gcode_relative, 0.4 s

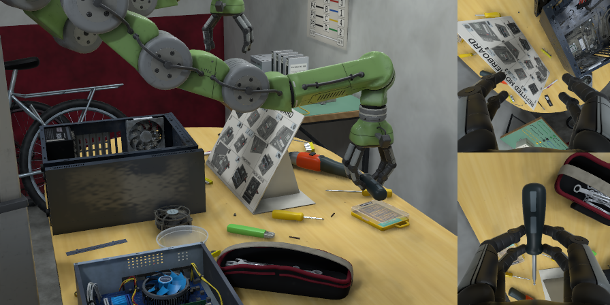R 646 -363 194, 0 0 -100, -91 41 0, 20, tips 19 -17 146, 18 19 146, -18 20 146, -18 -19 146. L 656 211 419, 0 0 -100, -61 79 0, 93, tips 18 54 147, 18 -54 147, -18 -54 146, -18 54 147. Base. Camera -385 -1315 759, 53 78 -34, 82 -57 -2

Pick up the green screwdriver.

T1 G91 G1 X0.0 Y0.0 Z0.0 A0.0 B0.0 C0.0 S5.2
T2 G91 G1 X0.0 Y0.0 Z0.0 A0.0 B0.0 C0.0 S125.9
T2 M100 (thumb) 0.0 19.3 0.4
T2 M100 (index) 0.0 -18.7 0.3
T2 M100 (middle) 0.0 -18.8 0.2
T2 M100 (ring) 0.0 19.3 0.3
